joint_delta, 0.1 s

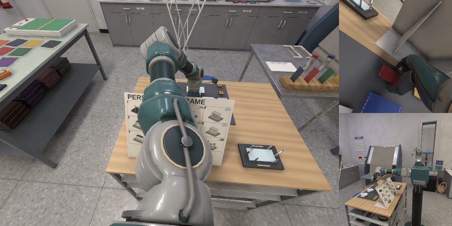R joints 109 78 123 66 35 78 -28, -44 -594 21, -1 1 -100, 1 100 1, 33, tips 15 13 124, 15 80 125, 6 43 75, -10 40 66, -21 39 60. Torso joints 723. Base. Head -86 50. Camera 56 -84 640, 5 -64 -77, -100 -7 0

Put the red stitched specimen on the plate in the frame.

R500504505489495505507499t500502500i500499500m500500500r500501499l500500499 B500500500 E501500
